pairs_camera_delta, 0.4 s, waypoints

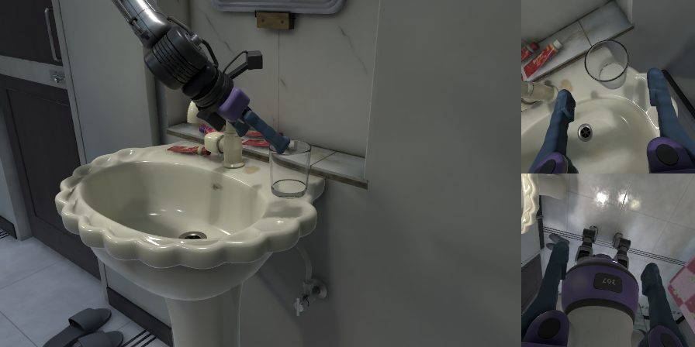R -514 -183 367, 1 92 39, -63 31 -72, 100. L 0 -67 776, 58 47 66, 59 31 -74, 100. Camera 1164, -1 -92 -39

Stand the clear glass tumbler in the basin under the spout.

R: position x=+0 y=+5 z=+2 | L: position x=+0 y=+0 z=+0 rotation rx=-0.2 ry=-0.6 rz=-0.5
